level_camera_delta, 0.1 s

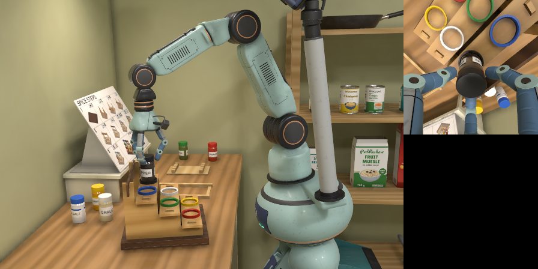R -181 373 1273, 0 100 0, -94 0 -33, 47, tips 0 -32 146, 28 17 146, -26 15 146. Base. Camera 1445, -1 23 97, 100 3 0

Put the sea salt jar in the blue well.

R500500500500500500502t500500500i500499500m498501500 B500500500
